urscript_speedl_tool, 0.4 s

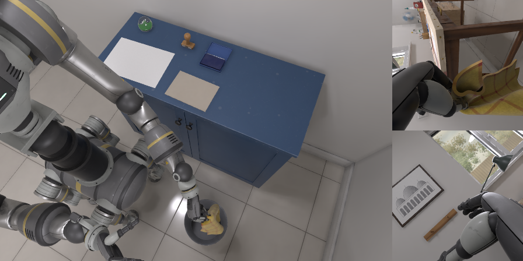R -173 639 -9, 93 -17 32, 26 -30 -92, 81, tips 13 -10 103, 18 89 104, 3 90 105, -11 90 102, -24 88 86. L -1 939 68, 72 64 -29, 36 1 93, 0, tips 13 -33 105, 14 -45 106, 5 -38 52, -8 -36 47, -18 -35 42. Camera 1684, -4 91 41, 100 4 0

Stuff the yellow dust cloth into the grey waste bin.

speedl(in_tool([-0.019, -0.006, -0.003, 0.00, 0.00, 0.00]), a=5) # right
rq_move(0) # right
set_thumb([0.000, 0.000, 0.000]) # right
set_index([0.000, 0.000, 0.000]) # right
set_middle([0.000, 0.000, 0.000]) # right
set_ring([0.000, 0.000, 0.000]) # right
set_little([0.000, 0.000, 0.000]) # right
speedl(in_tool([0.018, 0.001, 0.010, -0.01, 0.01, 0.01]), a=5) # left
rq_move(255) # left
set_thumb([0.000, 0.000, 0.000]) # left
set_index([0.000, 0.000, 0.000]) # left
set_middle([0.000, 0.000, 0.000]) # left
set_ring([0.000, 0.000, 0.000]) # left
set_little([0.000, 0.000, 0.000]) # left
